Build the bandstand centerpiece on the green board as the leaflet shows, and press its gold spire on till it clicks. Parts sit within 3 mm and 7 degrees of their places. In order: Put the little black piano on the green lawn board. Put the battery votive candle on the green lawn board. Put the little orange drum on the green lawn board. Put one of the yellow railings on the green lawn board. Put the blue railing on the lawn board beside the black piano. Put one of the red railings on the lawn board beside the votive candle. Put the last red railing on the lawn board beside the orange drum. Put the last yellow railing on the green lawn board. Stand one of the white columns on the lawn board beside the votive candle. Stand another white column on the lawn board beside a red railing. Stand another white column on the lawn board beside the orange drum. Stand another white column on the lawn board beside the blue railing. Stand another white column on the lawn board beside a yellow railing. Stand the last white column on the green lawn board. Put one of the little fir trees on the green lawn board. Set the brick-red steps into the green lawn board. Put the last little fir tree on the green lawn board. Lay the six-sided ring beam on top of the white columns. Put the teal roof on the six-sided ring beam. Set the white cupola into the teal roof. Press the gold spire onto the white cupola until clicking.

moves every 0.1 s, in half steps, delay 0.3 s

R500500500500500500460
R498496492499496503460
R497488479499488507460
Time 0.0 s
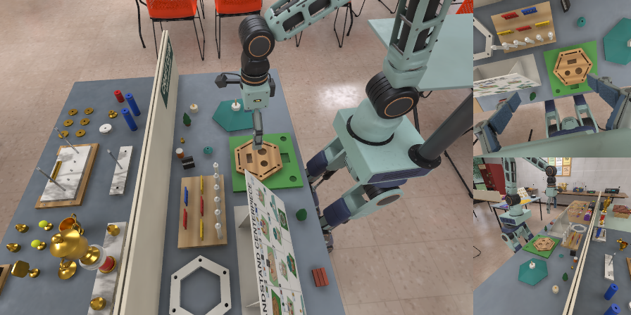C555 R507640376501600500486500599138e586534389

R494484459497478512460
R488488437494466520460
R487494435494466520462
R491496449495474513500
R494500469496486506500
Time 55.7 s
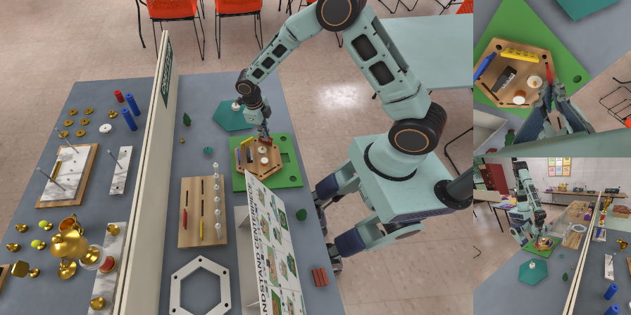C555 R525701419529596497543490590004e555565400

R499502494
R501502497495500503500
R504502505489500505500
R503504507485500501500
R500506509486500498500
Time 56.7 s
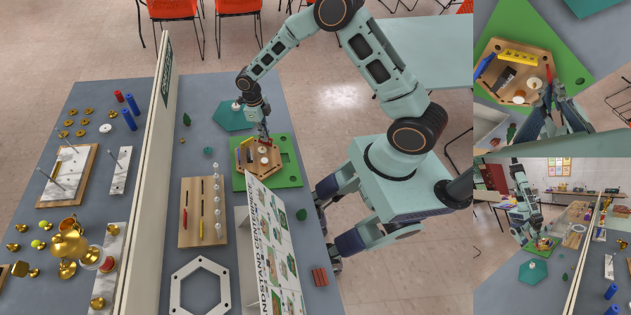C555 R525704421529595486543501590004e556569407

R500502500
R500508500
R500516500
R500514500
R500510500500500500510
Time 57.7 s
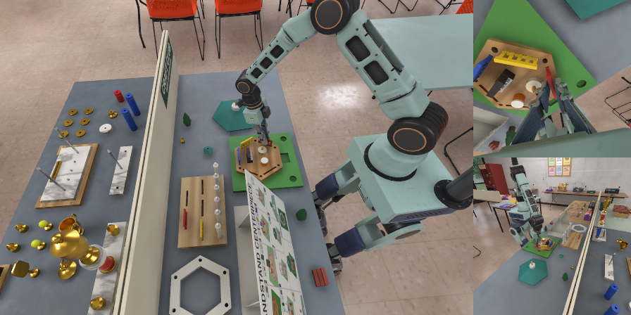C555 R525707421529595486543500590014e555571408

R500482500
R500472500e516484501
R496464500500498500507e516480497
R470454492501486502500
R439454478502474504500
R407468469501462506500
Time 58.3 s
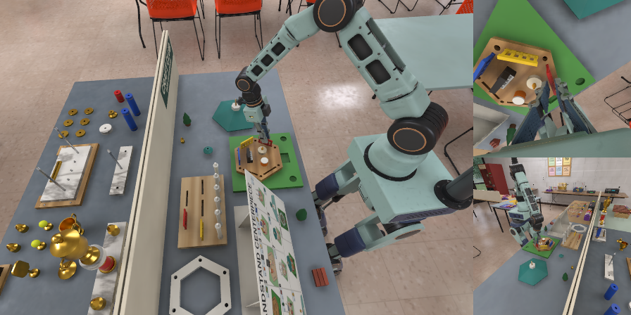C555 R525703421529595486543500590015e556569407

R389486467501452506500
R383498463501446506500
R384504462502442508500
R389506458501440511500
R393508454499440512500
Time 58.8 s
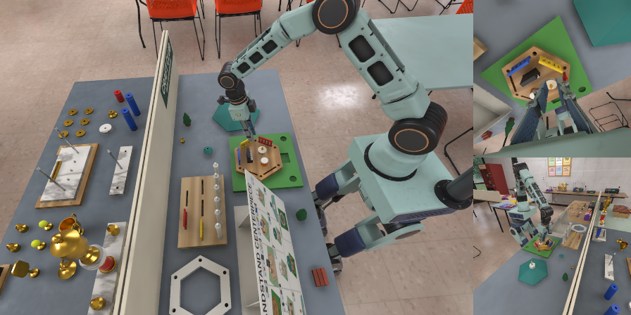C555 R510694416528596493521501598022e551569401

R402508445496440511500e465540477
R412508436496438511500e469536477
R420508425495438509500
R428506415495438509500
R439508410494440510500
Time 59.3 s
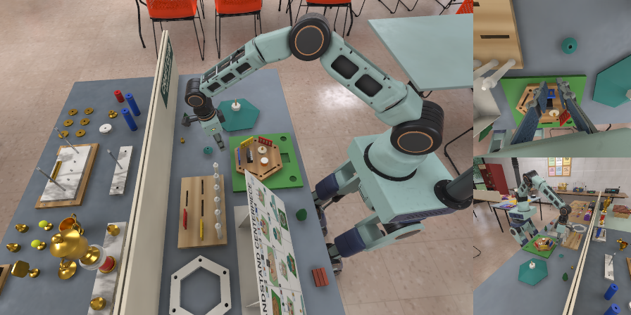C555 R477696403519598507462501592022e539581393

R446508402493440508500
R456508395492440506500
R463508387491440504500
R470506381491442504500
R475508379491446504500
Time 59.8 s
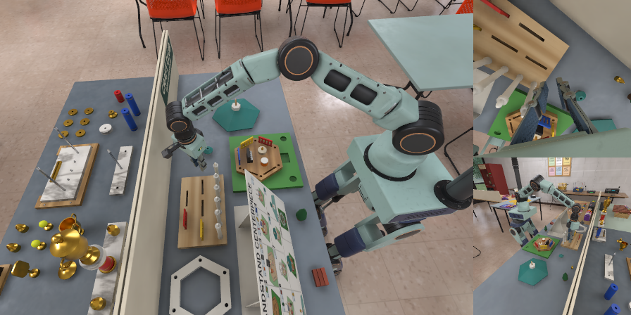C555 R458698380507599509417501556022e531588384

R479506388493454503500
R484506397494460501500
R486504420494472501500
R490504447496484500500
R496502478498492501500e496512495
